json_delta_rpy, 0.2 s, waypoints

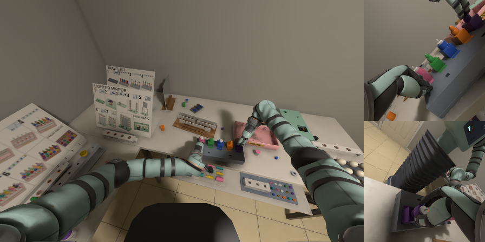R 458 -330 105, -1 4 -100, -69 73 3, 21, tips 12 22 104, 20 55 105, 5 56 105. L 444 -100 55, 37 -9 -93, -90 23 -38, 0, tips 12 -41 103, 20 -40 105, 5 -43 105. Base. Head 0 45. Camera 92 -1 673, 68 0 -73, 0 -100 0

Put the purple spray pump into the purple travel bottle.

{"right": {"position": {"x": 0.1, "y": 0.0, "z": -5.9}, "rotation": {"roll": -0.1, "pitch": -0.1, "yaw": 0.0}, "grip": 0.07, "thumb": {"thumb_x": 0.8, "thumb_y": 10.2, "thumb_z": -2.3}, "index": {"index_x": -0.8, "index_y": -5.2, "index_z": -1.4}, "middle": {"middle_x": -0.4, "middle_y": -4.5, "middle_z": -1.4}}, "left": {"position": {"x": 1.4, "y": 1.3, "z": -4.5}, "rotation": {"roll": 0.2, "pitch": 0.3, "yaw": 0.1}, "thumb": {"thumb_x": 1.0, "thumb_y": -5.0, "thumb_z": -1.0}, "index": {"index_x": -1.3, "index_y": 3.5, "index_z": -1.9}, "middle": {"middle_x": 0.0, "middle_y": 5.0, "middle_z": -2.0}}}
